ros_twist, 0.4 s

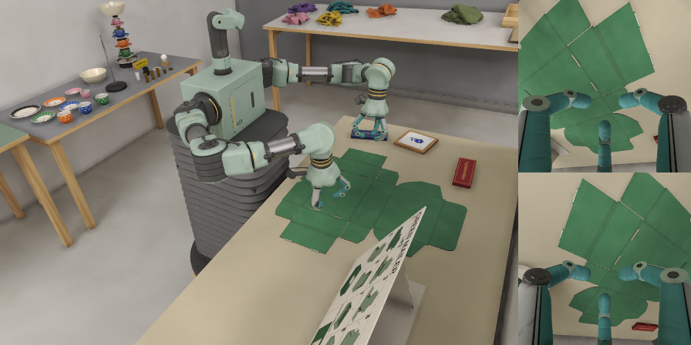R 527 -210 132, 0 17 -98, 0 98 17, 43, tips 0 -30 133, 26 15 132, -26 15 132. L 525 177 132, 0 -18 -98, 0 98 -18, 43, tips 0 30 132, 25 -14 133, -25 -14 133. Base. Camera 904 -1035 878, -49 66 -58, 84 54 -8

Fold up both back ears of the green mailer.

right_twist: {linear: {x: 0.148, y: 0.012, z: -0.122}, angular: {x: 0.00, y: 0.00, z: 0.00}}
right_gripper: {position: 0.043}
right_thumb: {thumb_x: 0.000, thumb_y: 0.000, thumb_z: 0.000}
right_index: {index_x: 0.000, index_y: 0.000, index_z: 0.000}
right_middle: {middle_x: 0.000, middle_y: 0.000, middle_z: 0.000}
left_twist: {linear: {x: 0.149, y: -0.003, z: -0.124}, angular: {x: 0.00, y: 0.00, z: 0.00}}
left_gripper: {position: 0.043}
left_thumb: {thumb_x: 0.000, thumb_y: 0.000, thumb_z: 0.000}
left_index: {index_x: 0.000, index_y: 0.000, index_z: 0.000}
left_middle: {middle_x: 0.000, middle_y: 0.000, middle_z: 0.000}
cmd_vel: {linear: {x: 0.000, y: 0.000}, angular: {z: 0.000}}
